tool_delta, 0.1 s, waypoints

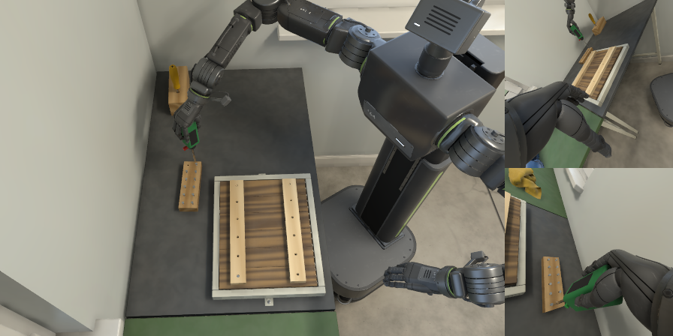R -191 999 771, -4 100 -1, -70 -3 -72, 36, tips 10 13 106, 21 61 109, 1 62 110, -14 60 105, -27 44 93. L 369 976 307, 0 100 0, 88 0 -47, 81, tips 13 10 103, 18 -89 104, 3 -90 105, -11 -90 102, -24 -88 86. Base. Camera 1993, 0 84 54, 100 0 0

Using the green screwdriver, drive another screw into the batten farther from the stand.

R502500499501499501485t498520497i499497500m501492498r503489497l503500500 L500501500499500499500 B500501500
